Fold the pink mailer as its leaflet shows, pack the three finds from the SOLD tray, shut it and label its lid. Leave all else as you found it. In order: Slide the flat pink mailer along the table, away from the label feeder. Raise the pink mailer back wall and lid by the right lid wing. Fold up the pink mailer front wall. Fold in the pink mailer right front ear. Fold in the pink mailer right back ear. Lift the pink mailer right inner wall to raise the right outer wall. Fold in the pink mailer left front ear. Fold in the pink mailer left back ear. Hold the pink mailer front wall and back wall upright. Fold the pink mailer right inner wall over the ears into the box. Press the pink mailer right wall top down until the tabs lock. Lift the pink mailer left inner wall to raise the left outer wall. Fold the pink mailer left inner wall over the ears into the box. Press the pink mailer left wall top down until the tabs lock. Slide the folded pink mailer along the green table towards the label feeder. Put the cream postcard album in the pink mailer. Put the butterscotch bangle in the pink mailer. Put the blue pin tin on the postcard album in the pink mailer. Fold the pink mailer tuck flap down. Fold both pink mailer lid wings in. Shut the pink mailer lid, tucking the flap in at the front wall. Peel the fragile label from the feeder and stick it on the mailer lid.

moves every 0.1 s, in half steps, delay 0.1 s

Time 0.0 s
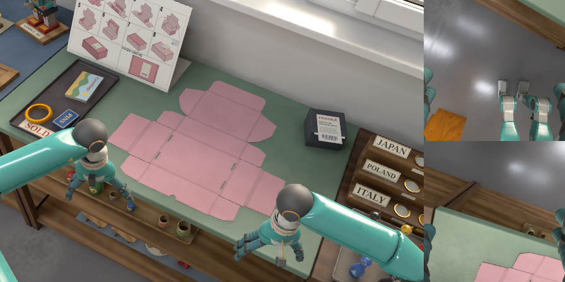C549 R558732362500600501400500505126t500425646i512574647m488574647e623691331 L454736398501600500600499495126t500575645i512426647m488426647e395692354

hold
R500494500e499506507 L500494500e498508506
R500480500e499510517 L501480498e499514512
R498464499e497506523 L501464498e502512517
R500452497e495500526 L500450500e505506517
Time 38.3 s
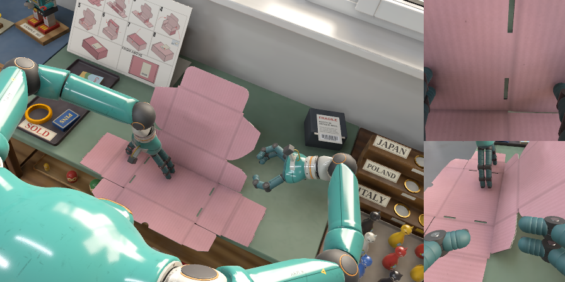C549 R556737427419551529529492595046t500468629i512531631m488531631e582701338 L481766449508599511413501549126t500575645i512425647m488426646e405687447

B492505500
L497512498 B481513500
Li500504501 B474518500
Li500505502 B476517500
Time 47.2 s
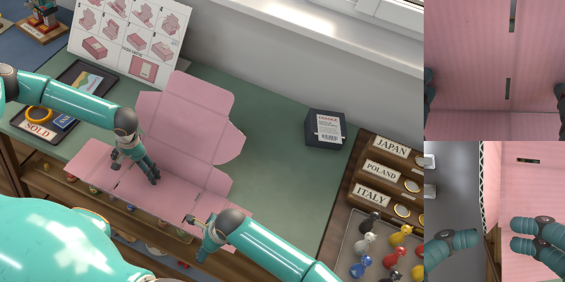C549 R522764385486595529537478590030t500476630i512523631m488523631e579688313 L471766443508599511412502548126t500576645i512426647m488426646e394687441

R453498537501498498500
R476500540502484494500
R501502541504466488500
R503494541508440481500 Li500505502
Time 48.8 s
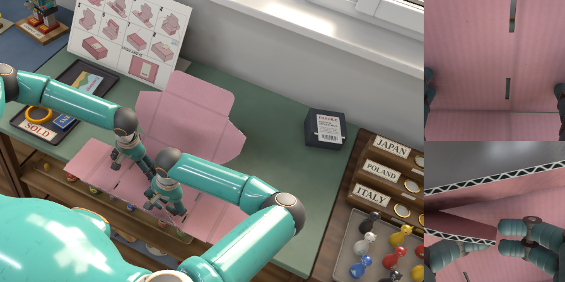C549 R495765408499600505417496556005t500489626i512511627m488511628e556690364 L471766443508599511412502548126t500575645i512426647m488426646e394687441

R500502500496508505500t500493506
R531494519504546508500
R558486530506584515500t500497502
R575486524502604520500 Lt500494502i500505501
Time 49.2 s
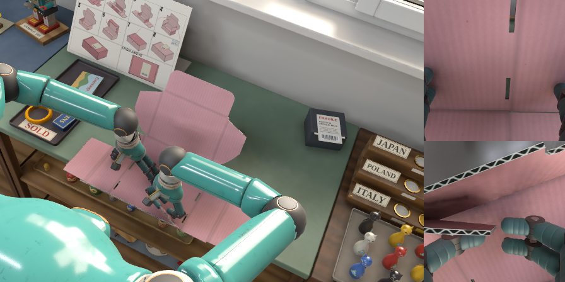C549 R499764410493600506440490580016t500482632i512515630m488515630e559692359 L471766443508599511412502548126t500575645i512426647m488426646e394687441

R582490509497608523500t500500499e554498428
R584496485487608526500t500502498e553496420
R586502469483600528500t500498498i500504500m500505500e552496411 Lt500493503
R595508470490564525500t500494499i500508501m500508501
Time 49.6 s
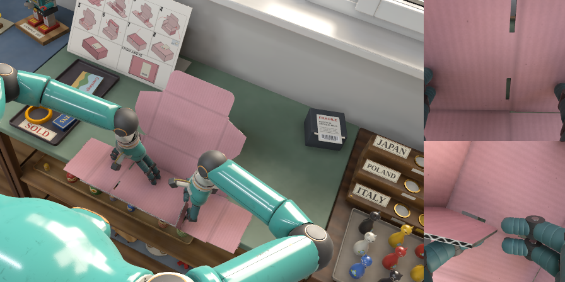C549 R517763407481598510516493598016t500482630i512515630m488515630e570692342 L471766443508599511412502548126t500576645i512426646m488426646e394687440

R604510485500526526500m500508500
R598506514502510527500i500505500m500505500
R586504540495510526500
R575498560490510525500
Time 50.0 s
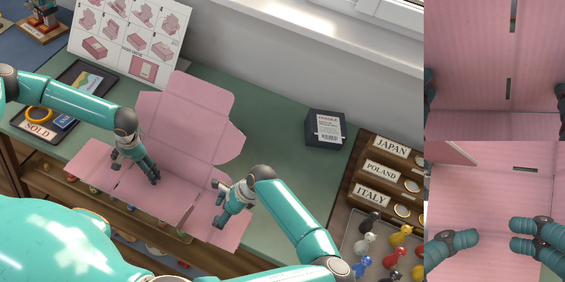C549 R537764409464592513532499595029t500476630i512522631m488523631e575692331 L471766443508599512412502548126t500576645i512426646m488426646e394688441

R564498564489510527500
R539498544494506518500 Li500505503
R515500517
R502500504498500499500
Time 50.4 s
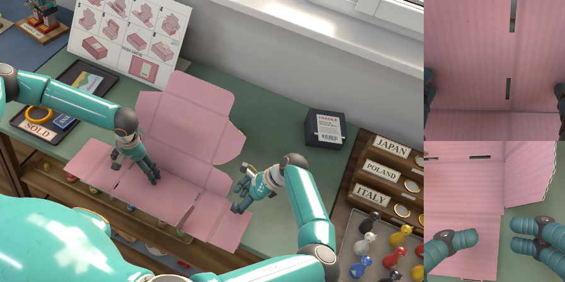C549 R546763417452587510536509593030t500476630i512523630m488523631e571696338 L471766443508599511412502548126t500576645i512426646m488426646e394687441

R502502501 Lt500493503
hold
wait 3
R502504504 Lt500493502i500505501
hold
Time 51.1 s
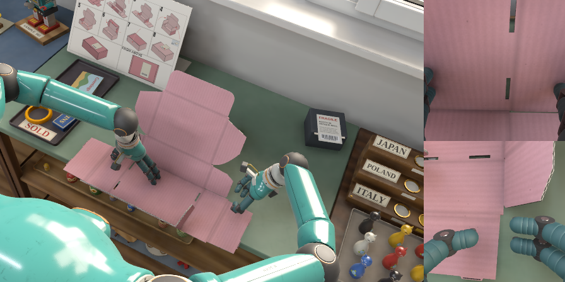C549 R546763417453587510536509593030t500476630i512523630m488523631e571696339 L471766443508599511412502548126t500575646i512426647m488426646e394687441

hold
hold
Lt500493503
R504506511498502503500
R512514530493504509500
